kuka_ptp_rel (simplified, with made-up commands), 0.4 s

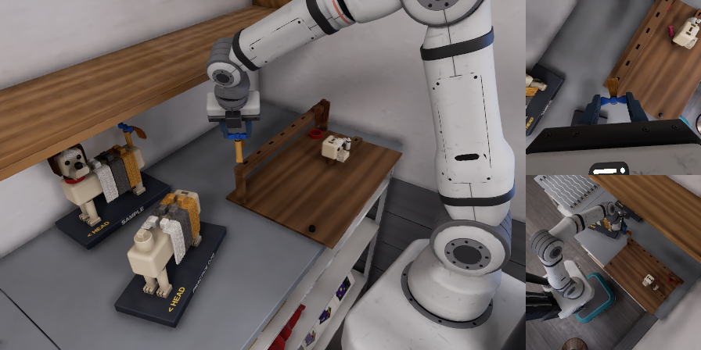R joints -17 14 107 -29 50 78, 578 67 251, 30 -30 -91, -70 -72 0, 43. Torso joints 484. Base. Camera -21 564 699, 58 -56 -60, -71 -71 -2

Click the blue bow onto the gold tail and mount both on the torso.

PTP_REL {A1 -10.57, A2 6.63, A3 -9.91, A4 -1.06, A5 11.43, A6 17.37}
GRIP(31.6)
